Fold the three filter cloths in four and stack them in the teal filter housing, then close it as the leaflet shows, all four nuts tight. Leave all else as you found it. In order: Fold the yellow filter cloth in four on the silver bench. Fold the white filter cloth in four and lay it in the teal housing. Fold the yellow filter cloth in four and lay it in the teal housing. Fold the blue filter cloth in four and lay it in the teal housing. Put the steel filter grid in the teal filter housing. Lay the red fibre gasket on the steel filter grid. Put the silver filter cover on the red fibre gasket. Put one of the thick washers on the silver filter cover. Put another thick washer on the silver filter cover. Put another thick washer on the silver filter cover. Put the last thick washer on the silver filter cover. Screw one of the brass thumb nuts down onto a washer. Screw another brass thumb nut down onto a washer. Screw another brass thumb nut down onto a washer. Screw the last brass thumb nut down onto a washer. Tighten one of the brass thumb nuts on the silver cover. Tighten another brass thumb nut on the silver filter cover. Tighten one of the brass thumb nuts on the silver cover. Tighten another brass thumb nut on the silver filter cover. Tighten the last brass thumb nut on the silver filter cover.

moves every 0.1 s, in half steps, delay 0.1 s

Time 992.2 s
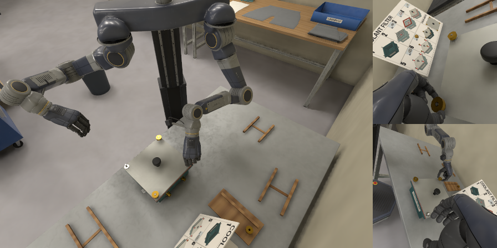C550 R382650376499600500600501494040t515519624i521574626m504574625r487575622l472576609e359626443 L492699361500600500510500599013t515473624i516435625m506456569r490458562l478460556e559665431

hold
Lt498488497i503512497
hold
Lt498487497
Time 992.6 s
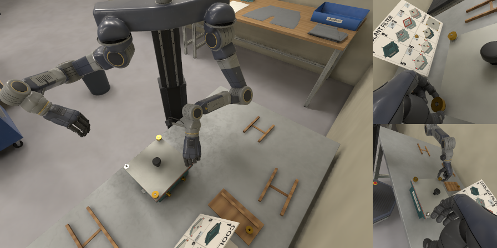C550 R382650376499600500600501494040t515519624i521574626m504574625r487575622l472576609e359626443 L492699361500600500510500600013t513473624i518435625m506456569r490458562l478460556e559665431

Lt499500500i501499500
Lt499503500i501496500
Lt499504500i501495500
Lt500503500i500496500
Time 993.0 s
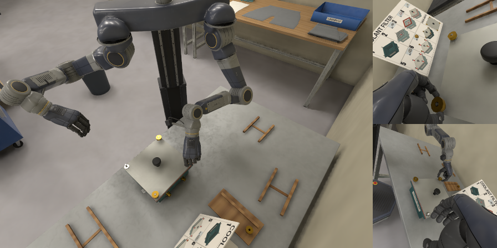C550 R382650376499600500600501494040t515519624i521574626m504574625r487575622l472576609e359626443 L492699361500600500510500600016t512475624i519433625m506456569r490458562l478460556e559665431

Lt502502500i497498500
Lt505501500i496499500
Lt505501500i495500500
Lt504498499i498502499
